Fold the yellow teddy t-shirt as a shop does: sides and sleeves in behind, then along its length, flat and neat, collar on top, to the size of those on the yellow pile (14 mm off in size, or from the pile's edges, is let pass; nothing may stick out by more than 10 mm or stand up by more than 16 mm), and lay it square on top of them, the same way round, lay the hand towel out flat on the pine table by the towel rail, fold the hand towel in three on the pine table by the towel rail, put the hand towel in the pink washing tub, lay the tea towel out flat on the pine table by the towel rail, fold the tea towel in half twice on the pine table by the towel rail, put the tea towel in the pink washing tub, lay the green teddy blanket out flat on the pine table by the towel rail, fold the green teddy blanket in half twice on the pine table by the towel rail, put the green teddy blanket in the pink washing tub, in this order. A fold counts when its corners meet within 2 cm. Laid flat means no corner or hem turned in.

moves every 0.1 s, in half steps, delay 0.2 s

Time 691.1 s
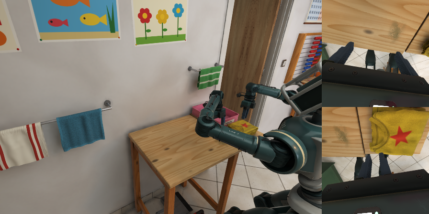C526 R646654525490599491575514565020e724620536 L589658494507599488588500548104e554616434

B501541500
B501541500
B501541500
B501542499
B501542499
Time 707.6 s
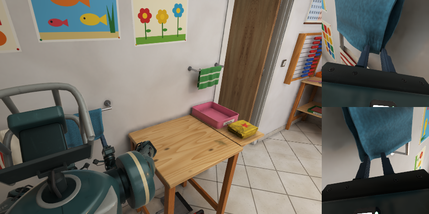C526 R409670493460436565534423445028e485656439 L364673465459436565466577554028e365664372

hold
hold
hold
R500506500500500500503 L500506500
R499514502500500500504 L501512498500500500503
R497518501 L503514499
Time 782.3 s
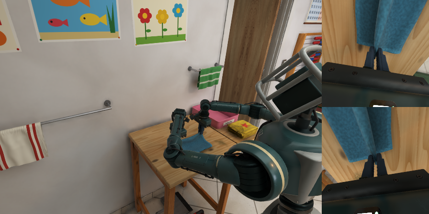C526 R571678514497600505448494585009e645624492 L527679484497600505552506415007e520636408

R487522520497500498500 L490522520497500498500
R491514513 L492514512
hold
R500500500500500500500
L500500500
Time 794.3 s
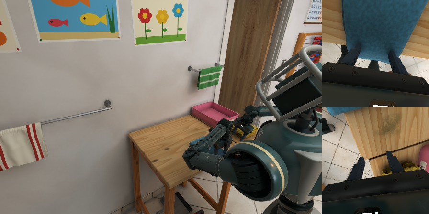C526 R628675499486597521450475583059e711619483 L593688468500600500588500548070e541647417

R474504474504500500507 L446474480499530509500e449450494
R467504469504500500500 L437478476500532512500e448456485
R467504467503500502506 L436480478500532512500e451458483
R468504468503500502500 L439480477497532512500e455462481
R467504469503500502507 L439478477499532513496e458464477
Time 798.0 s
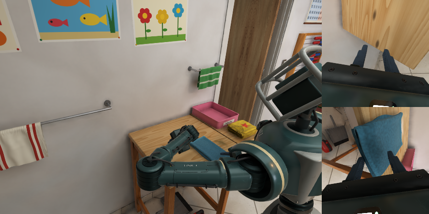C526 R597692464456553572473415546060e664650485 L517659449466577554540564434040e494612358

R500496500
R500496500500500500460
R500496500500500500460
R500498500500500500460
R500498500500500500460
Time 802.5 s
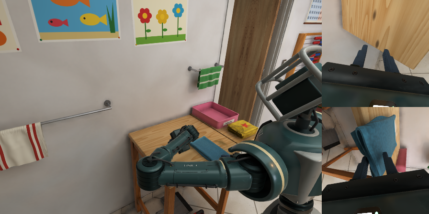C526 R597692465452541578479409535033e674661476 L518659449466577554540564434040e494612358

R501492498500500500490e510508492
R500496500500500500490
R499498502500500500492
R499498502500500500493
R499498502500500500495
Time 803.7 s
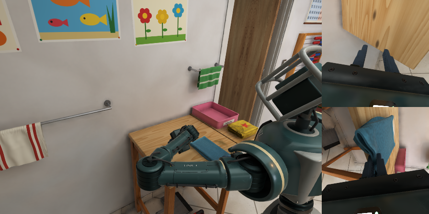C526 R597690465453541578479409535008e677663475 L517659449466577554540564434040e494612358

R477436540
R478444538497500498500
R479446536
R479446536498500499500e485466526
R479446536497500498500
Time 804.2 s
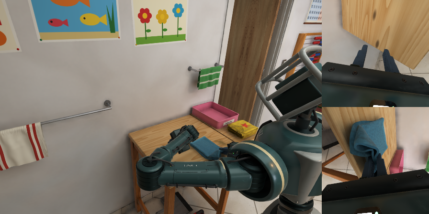C526 R593678472454545576477411538008e675658480 L517659449466577554540564434040e494612358

R476446537
R476444541
R473440545502500501500
R474440548
R472440546503500502500
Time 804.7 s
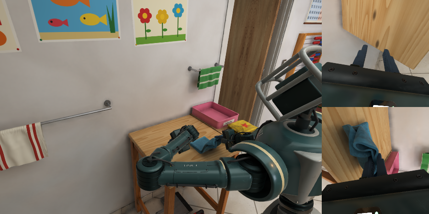C526 R587663482454547575476412540008e671649486 L517659449466577554540564434040e494612358

R472438546
R475438546504500500500
R480442546504500500500
R484446547505500503500e502462516
R488446547507500504500e506464513
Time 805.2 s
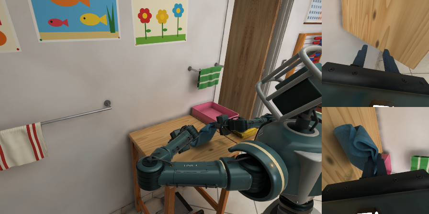C526 R580646495454544577477410538008e668640490 L517659449466577554540564434040e494612358

R488446547507500504500
R487446546505500503500
R490446548505500503500
R507444559507500504500
R525444571508498505500
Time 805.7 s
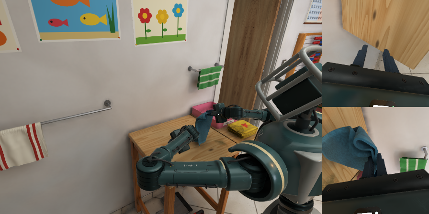C526 R576632508452539579480408534008e668632493 L518659449466577554540564434040e494612358

R535444575508498505500
R536444573508500505500
R540458567508500505500
R545476560507500504500
R547484556507500504500
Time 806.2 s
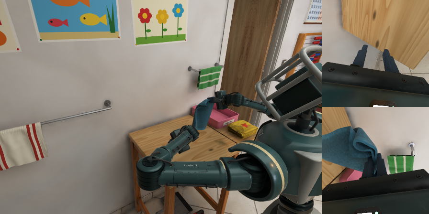C526 R582616526451532581483405527008e679625494 L518659449466577554540564434040e494612358

R543484552507500504500
R527490532
R510496511
hold
hold
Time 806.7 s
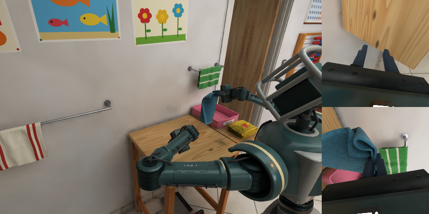C526 R593611539450526582486404522008e691623492 L518659449466577554540564434040e494612358

hold
hold
hold
hold
hold
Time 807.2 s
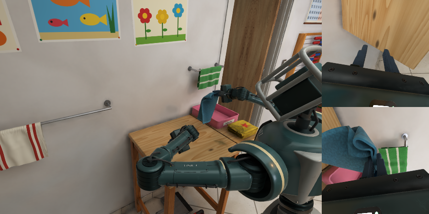C526 R593611540450526582486404522008e691623492 L517659449466577554540564434040e494612358

hold
hold
hold
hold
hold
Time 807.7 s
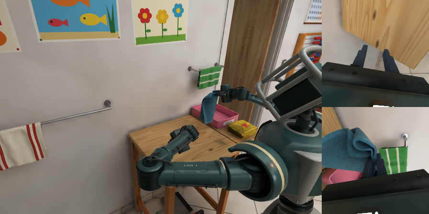C526 R593611539450526582486404522008e691623492 L517659449466577554540564434040e494612358

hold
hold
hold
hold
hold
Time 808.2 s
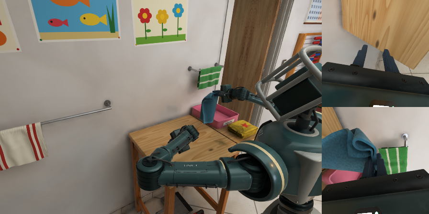C526 R593611539450526582486404522008e691623492 L517659449466577554540564434040e494612358

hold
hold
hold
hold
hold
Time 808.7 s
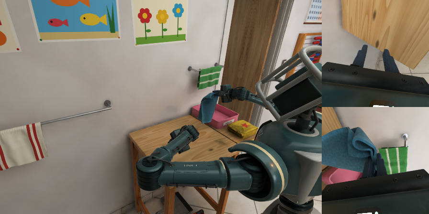C526 R593611539450526582486404522008e691623492 L517659449466577554540564434040e494612358

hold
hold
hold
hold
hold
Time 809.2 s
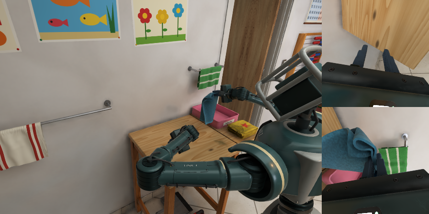C526 R593611539450526582486404522008e691623492 L517659449466577554540564434040e494612358

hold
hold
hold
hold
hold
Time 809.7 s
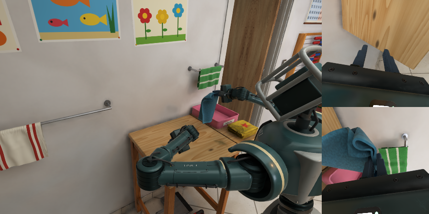C526 R593611539450526582486404522008e691623492 L517659449466577554540564434040e494612358

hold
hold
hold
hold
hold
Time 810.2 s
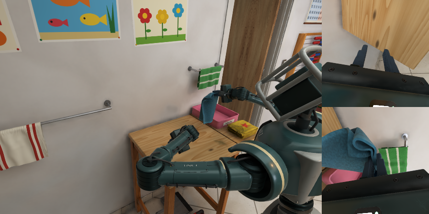C526 R593611539450526582486404522008e691623492 L517659449466577554540564434040e494612358

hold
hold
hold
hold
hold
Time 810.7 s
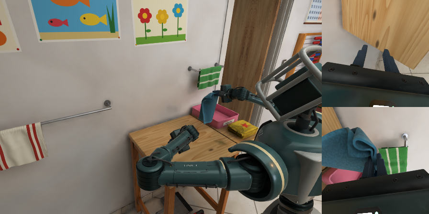C526 R593611539450526582486404522008e691623492 L517659449466577554540564434040e494612358

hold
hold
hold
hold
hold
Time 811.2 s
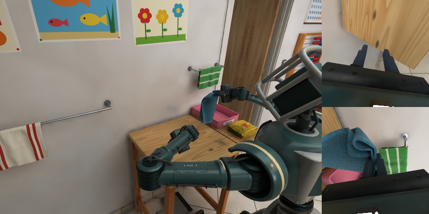C526 R593611539450526582486404522008e691623492 L517659449466577554540564434040e494612358

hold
B500498500
B502492499
B503485498
B505478497
B506472497
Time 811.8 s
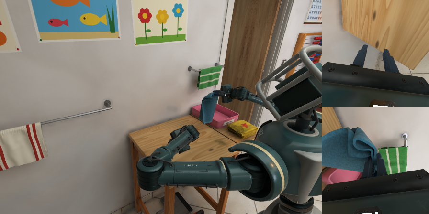C526 R594611540450526582486403522008e692623493 L518659450466577554540564434040e495612359

B506468496
R502500501 B506467496
B507467496
B507468496
B506471497
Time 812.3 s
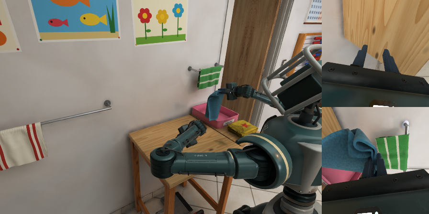C526 R609611553451526583487403523008e708623505 L532659464467577554539564433040e508612374

L500500500 B504476497
B503482498
B502489499
hold
hold
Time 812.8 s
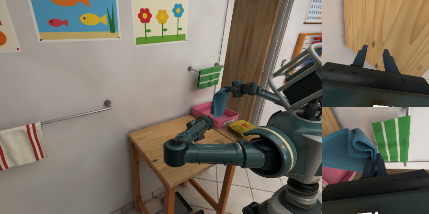C526 R620611562452526584487403523008e717623511 L542659474467577555538564433040e516612383

hold
hold
hold
hold
hold
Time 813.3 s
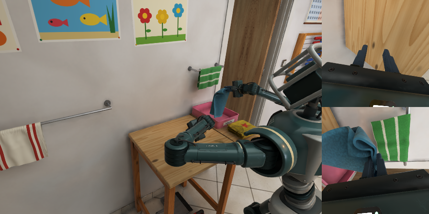C526 R620611562452526584487404523008e717623512 L543659474468577555538564433040e517612383

hold
hold
hold
R505502526505500503500
R513506552509498505500
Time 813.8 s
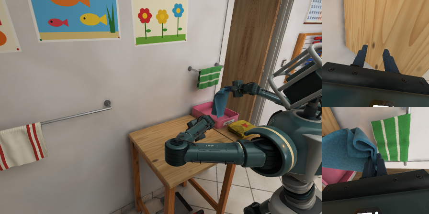C526 R620611562452526584487404523008e717623512 L543659474468577555538564433040e517612384

R517508564510498506500
R515506563510498506500
R514506562510496506500
R512508561510496506500
R504514559514498508500
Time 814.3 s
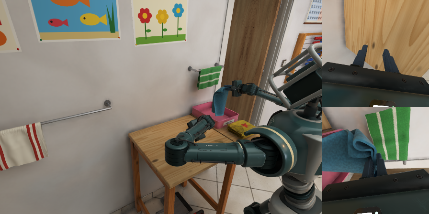C526 R623613575450519584490402516008e720625511 L543659474468577555538564433040e517612384

R493520554517500510500
R487524553517502510500
R487522548515500509500
R493514531510500506500
hold
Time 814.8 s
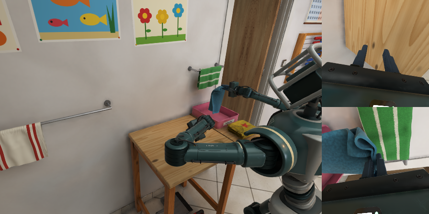C526 R623617591448505585497400504008e717631510 L543659474468577555538564433040e517612384

hold
hold
hold
hold
hold
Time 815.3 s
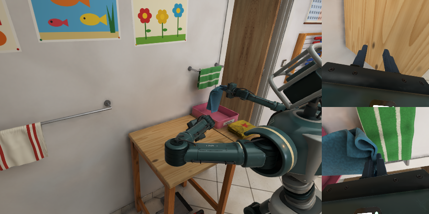C526 R622619594448500585500400500008e715634510 L543659474468577555538564433040e517612384

hold
hold
hold
hold
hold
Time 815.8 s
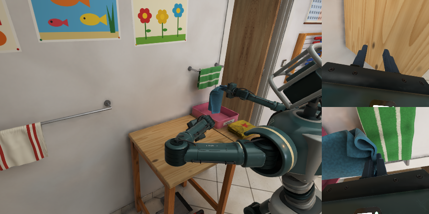C526 R622619594448500585500400500008e715634510 L543659474468577555538564433040e517612384

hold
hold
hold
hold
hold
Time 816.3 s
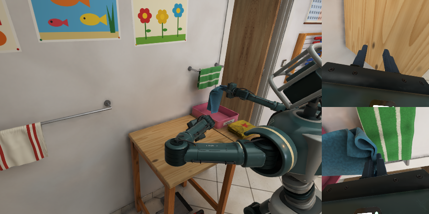C526 R622619594448500585500400500008e715634510 L543659474468577555538564433040e517612384

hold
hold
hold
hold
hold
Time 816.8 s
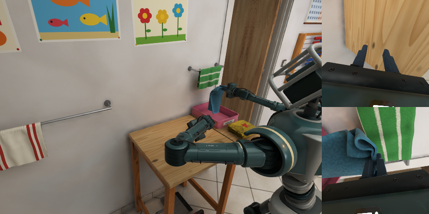C526 R622619594448500585500400500008e715634510 L543659474468577555538564433040e517612384

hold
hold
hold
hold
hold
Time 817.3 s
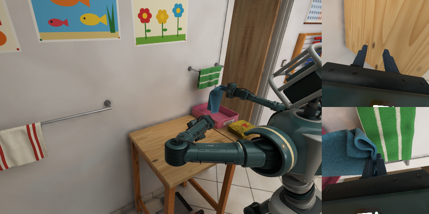C526 R622619594448500585500400500008e715634510 L543659474468577555538564433040e517612384

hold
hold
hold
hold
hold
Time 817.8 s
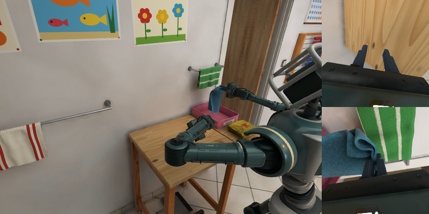C526 R622619594448500585500400500008e715634510 L543659474468577555538564433040e517612384

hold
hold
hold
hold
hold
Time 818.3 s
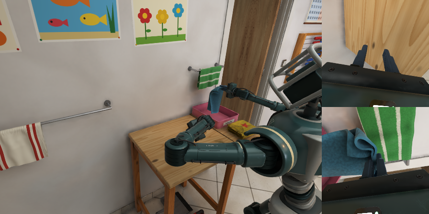C526 R622619594448500585500400500008e715634510 L543659474468577555538564433040e517612384

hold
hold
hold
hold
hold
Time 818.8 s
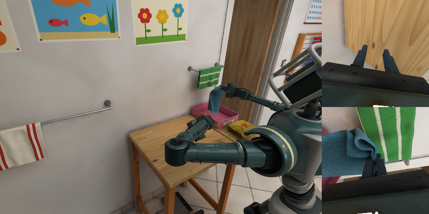C526 R622619594448500585500400500008e715634510 L543659474468577555538564433040e517612384

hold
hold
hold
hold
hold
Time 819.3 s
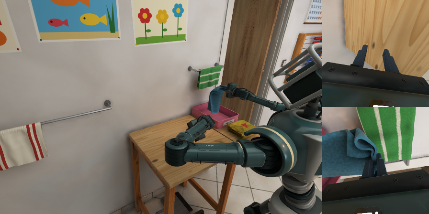C526 R622619594448500585500400500008e715634510 L543659474468577555538564433040e517612384

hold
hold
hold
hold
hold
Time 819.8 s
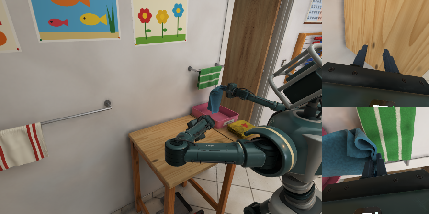C526 R622619594448500585500400500008e715634510 L543659474468577555538564433040e517612384

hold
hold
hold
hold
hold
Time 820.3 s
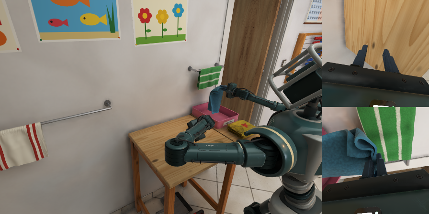C526 R622619594448500585500400500008e715634510 L543659474468577555538564433040e517612384

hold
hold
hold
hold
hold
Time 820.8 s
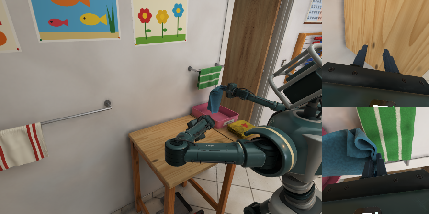C526 R622619594448500585500400500008e715634510 L543659474468577555538564433040e517612384

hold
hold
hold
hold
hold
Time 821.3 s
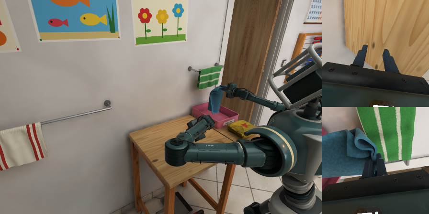C526 R622619594448500585500400500008e715634510 L543659474468577555538564433040e517612384

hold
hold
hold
R498498499e491522495
Re483540490
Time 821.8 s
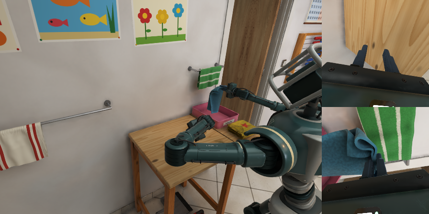C526 R622619594448500585500400500008e715634510 L543659474468577555538564433040e517612384

Re478546486
R500500500502500501500e476546485
R498500499e473544486
Re469544486
Re465544484
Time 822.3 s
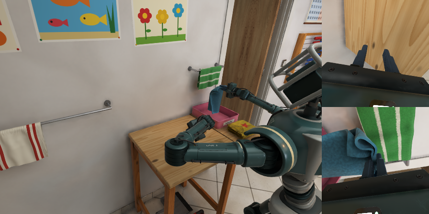C526 R622619594448500585500400500008e711642508 L543659474468577555538564433040e517612384

Re462542482
R498512508505500503500e467536482
R492530516509500505500e472532481
R491542523510500506500e474532482
R491542523510500506500e471528482
